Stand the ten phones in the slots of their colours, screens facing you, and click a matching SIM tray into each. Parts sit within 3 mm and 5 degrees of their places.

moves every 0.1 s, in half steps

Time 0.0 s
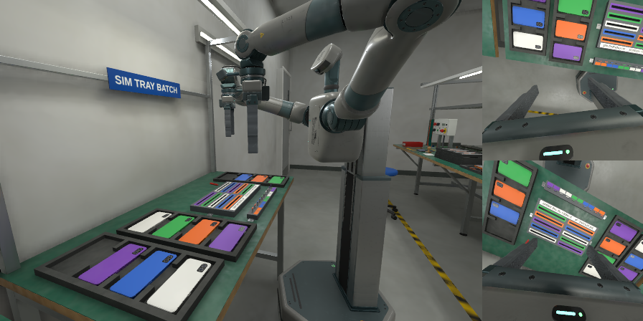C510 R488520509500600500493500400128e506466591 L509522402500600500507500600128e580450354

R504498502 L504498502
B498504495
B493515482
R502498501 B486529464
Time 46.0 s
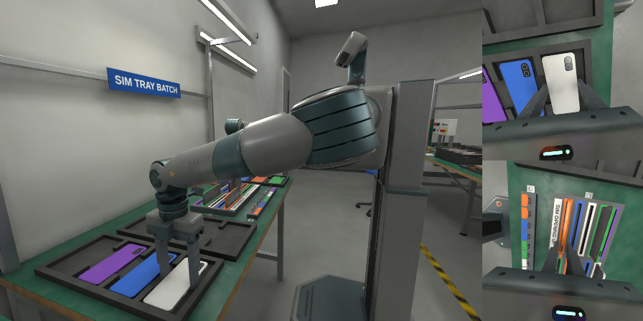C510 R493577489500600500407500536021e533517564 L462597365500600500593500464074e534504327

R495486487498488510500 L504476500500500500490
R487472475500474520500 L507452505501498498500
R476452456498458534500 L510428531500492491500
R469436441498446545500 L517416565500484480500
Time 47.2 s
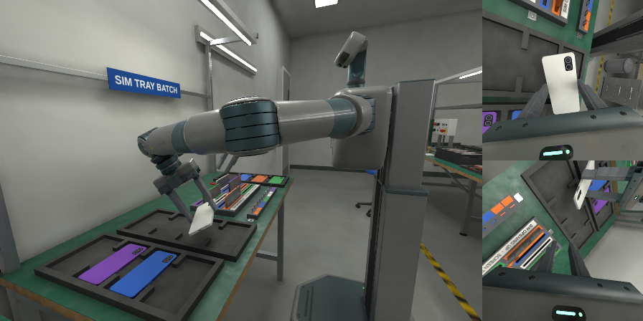C510 R480552465449583478423445468030e531504562 L470575409546588510589454498074e506504351

R500490496 L527450663502462451500
L527452663502462451500
L526452660502464451500
L523454652501466452500e451522596
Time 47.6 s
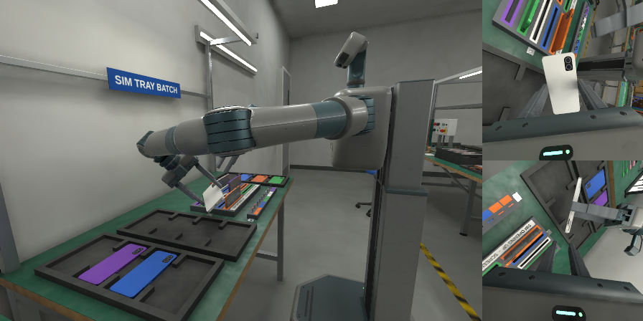C510 R480551464448582476425443466030e531504563 L474567438567570524568429516074e496507367

L520460629503472460500
L515466600500478470500
L510478561502486481500
L506486531
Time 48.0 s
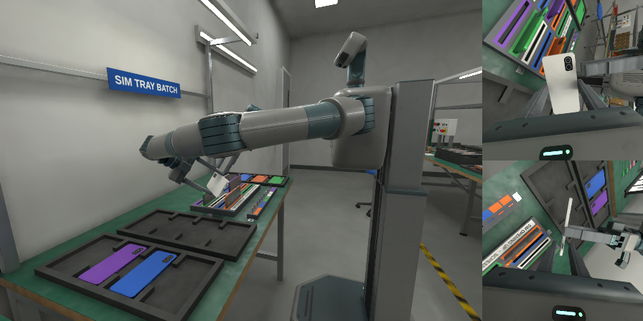C510 R480551464448582476425443467030e531504563 L476563453575558532553419523074e491509377

hold
hold
hold
R489520495
R476538489500502500500
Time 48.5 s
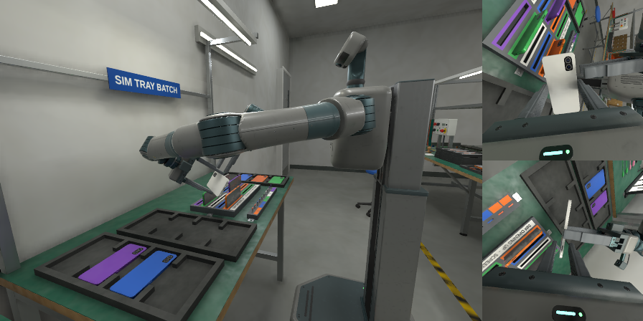C510 R479552464448582476425443467030e531504563 L476562454575557533553418523074e491509378

R473544486 L502498501
R481532489
R491516496501500503500
R497506501501500503470
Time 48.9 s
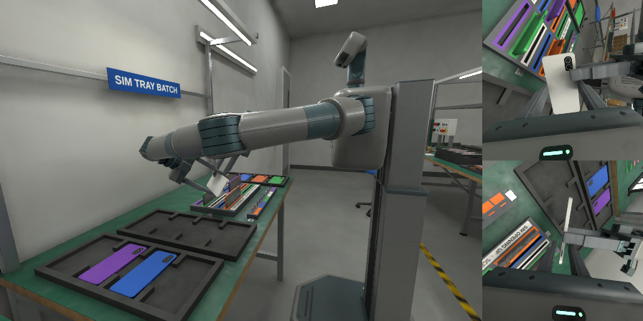C510 R475558462448582477425443467030e531508560 L476562454575557533553418523074e491509378

R502500501
hold
hold
L504498502500500500525
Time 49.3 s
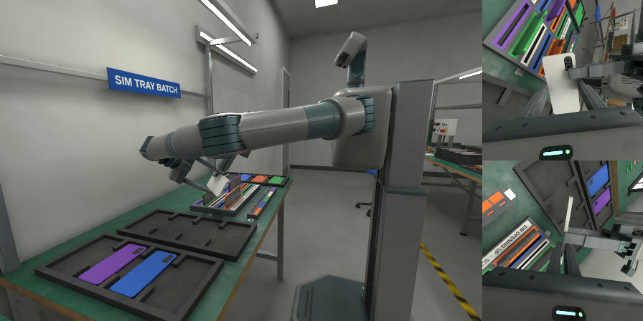C510 R475558462447582477425443467008e531508560 L476562454575557533553418523074e491509378

hold
L504498502
hold
R503496503498502499500 L501496498
R505500518499514493500 L486484487499500502500
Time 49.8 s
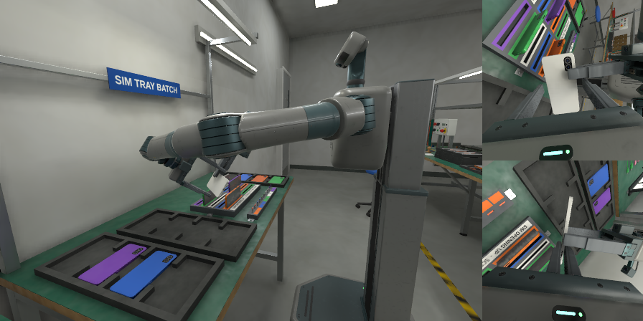C510 R475558462447582477425443467008e530508559 L476562454575557533553418523099e491509378

R505504537498528484500 L475472467498502504500
R508510560501548474500 L487470426498510514500
R510512577500562465500 L506478382499518526495e532468427
R514514587502572461500 L515494347499526537500e549464399
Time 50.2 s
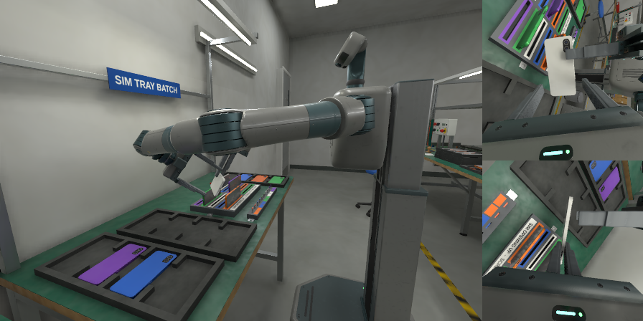C510 R475560470454588488413453484008e530508559 L474559445573562530558421521096e493506373

R517514591501576459500 L504510331498532545500e556468398
R518516598501576459500 L474534336497538551500e549476419
R514520602501572459500 L442550343497542556500
R511538594502554470500 L419564353496544557500
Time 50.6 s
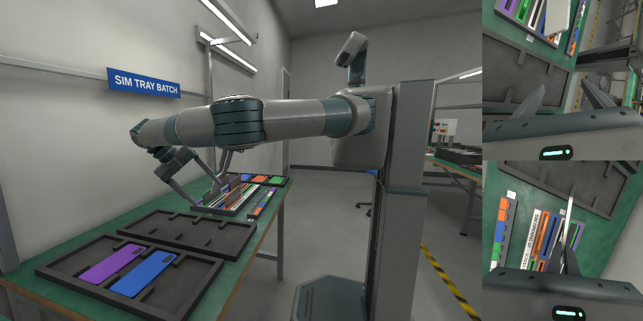C510 R478563484474596503406474522008e530508559 L471563419558580518580440508094e501502358

R506558579501532483500 L407568358496544559500
R504570550 L402570361496544559500
R503572528 L400568360496544559500e541504452
R502562510 L398568361498544560500e541504452
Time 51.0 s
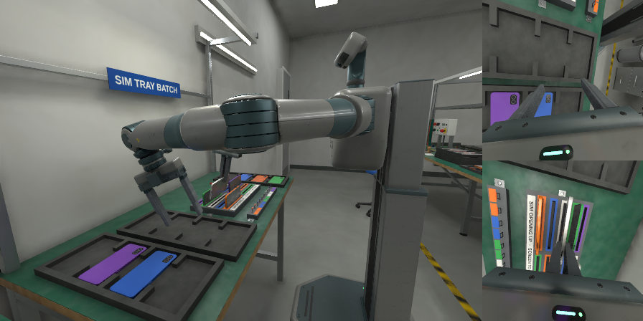C510 R478573494482598507408481535008e532514564 L456574396533594506594468488094e507503350

R501548503 L399566368498542560500
R504528500500500500500 L414562388497536551500
R504512500499500497500 L435558414497528540500
R507502499497500492500 L459556449498518525500
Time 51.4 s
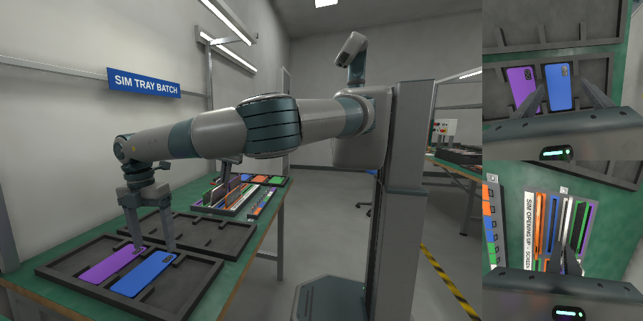C510 R478579494482598507408481535008e533517564 L441585377506600501595495468094e514504342

R507502499495500487500 L478552475
R504500502491500481500 L491538491
R499500502491500476500
R497504503490500478500
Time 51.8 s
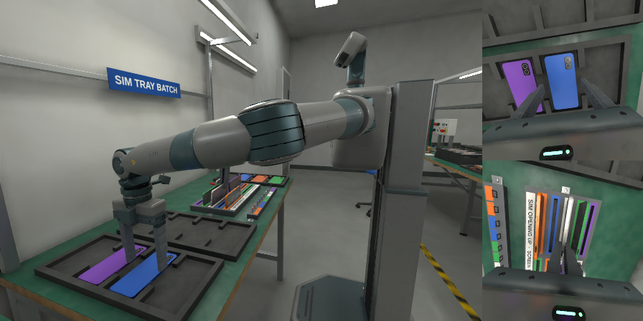C510 R478580495491599504407490536008e533518563 L438592374501600500593499464094e515506342

R494512504492500483500
R495520502494500489500
R497522503497500492500
R499516502
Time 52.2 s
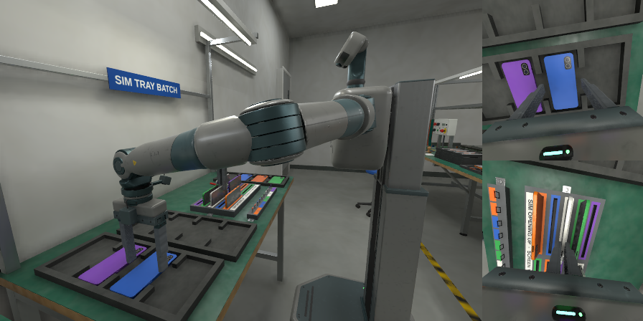C510 R477583495499600500407499536008e532519560 L438592374500600500593500464094e515506342

hold
R502500501
hold
hold
R502500501498500499511 L502514501499500502500
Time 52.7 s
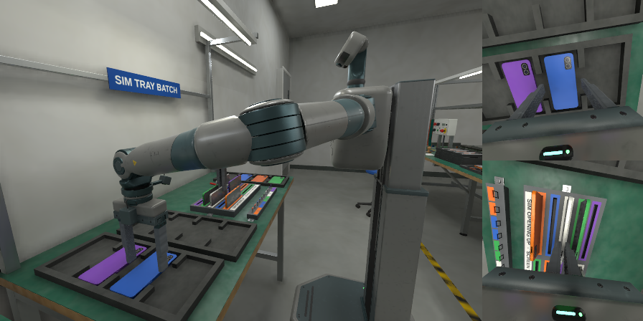C510 R476584495500600500407500536008e532520560 L438592374500600500593500464094e515506342

L502530501
L504534502
L504524502
hold
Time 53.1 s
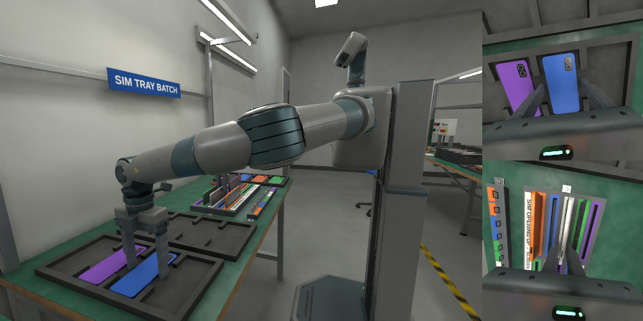C510 R476584495500600500407500536019e532520560 L438597374500600500593500464094e515508342

L502502501500500500460
L502498501500500500460
L502498501500500500460
L504498502500500500490
